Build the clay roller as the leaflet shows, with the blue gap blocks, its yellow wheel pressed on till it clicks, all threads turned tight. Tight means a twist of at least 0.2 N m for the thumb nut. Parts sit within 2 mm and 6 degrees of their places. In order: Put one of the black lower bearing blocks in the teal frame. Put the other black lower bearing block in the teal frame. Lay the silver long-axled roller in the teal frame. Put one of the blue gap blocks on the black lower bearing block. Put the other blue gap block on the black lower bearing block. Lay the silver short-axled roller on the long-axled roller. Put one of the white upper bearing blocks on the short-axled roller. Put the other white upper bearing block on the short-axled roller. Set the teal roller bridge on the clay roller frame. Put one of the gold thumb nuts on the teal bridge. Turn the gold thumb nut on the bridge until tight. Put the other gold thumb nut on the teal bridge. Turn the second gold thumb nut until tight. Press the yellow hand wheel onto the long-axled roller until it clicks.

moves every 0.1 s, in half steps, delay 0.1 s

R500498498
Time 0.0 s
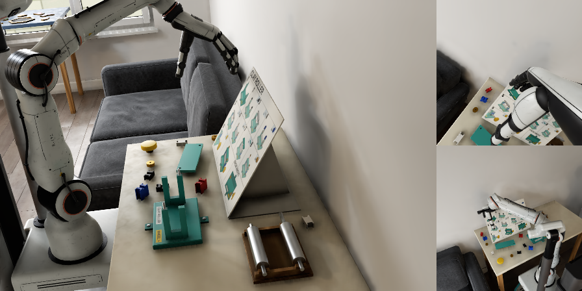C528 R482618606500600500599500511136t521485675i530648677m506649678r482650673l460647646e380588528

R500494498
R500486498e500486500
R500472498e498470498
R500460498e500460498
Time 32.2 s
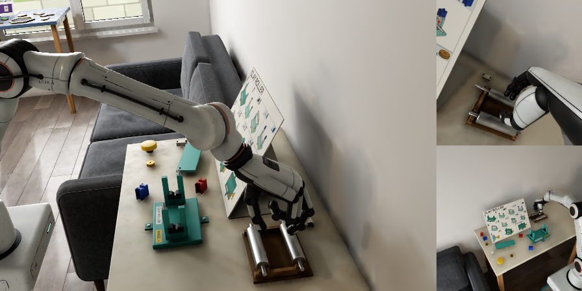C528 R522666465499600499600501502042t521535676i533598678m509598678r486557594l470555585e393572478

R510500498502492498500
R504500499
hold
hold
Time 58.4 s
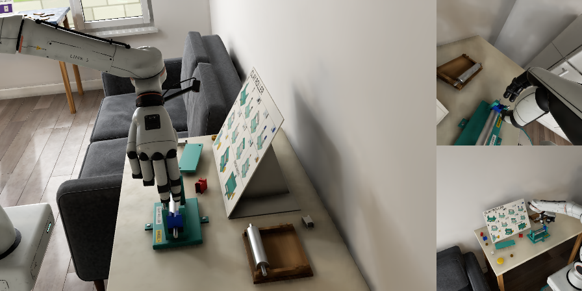C528 R462648486502600497513496401032t521539677i533592678m509592678r486557594l469556585e356555494

R505482605497468507500
R511496608497466507500
R518504609497466505500
R520506608499466504500
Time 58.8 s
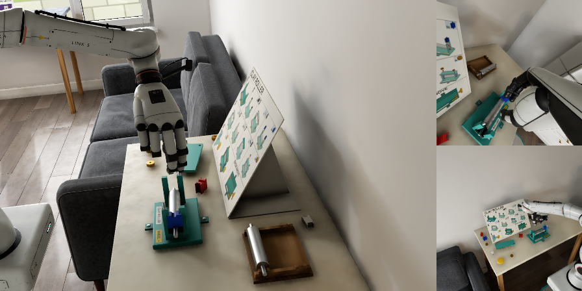C528 R463643507498600493535494407031t521540677i533592678m509592678r486557594l469556585e357555497

R517508607499468504500
R517506607499466504500
R517506607499466504500
R517506607499466504500
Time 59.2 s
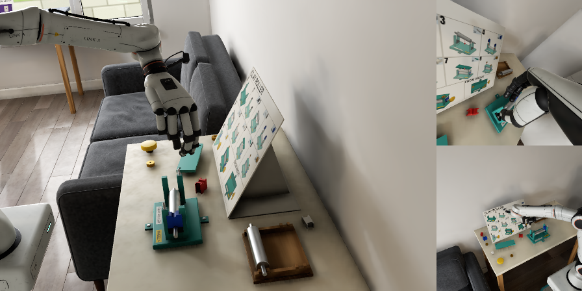C528 R467644531497599489557492419031t521540677i533592678m509592678r486557594l469556585e363558505

R518506609499466504500
R517506607498466502500
R517506607498466502500
R517506607499466504500
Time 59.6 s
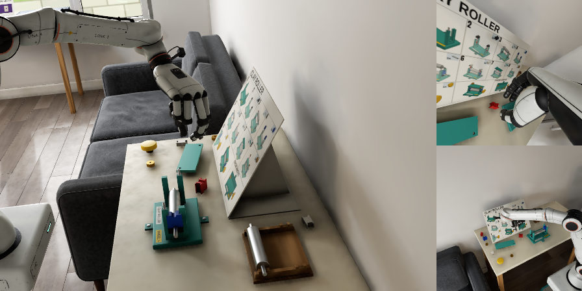C528 R471646555496599484576492436031t521540677i533592678m509592678r486557594l469556585e369562515

R517506607499468504500
R517506607498466502500
R518506609498466502500
R517506607498466502500
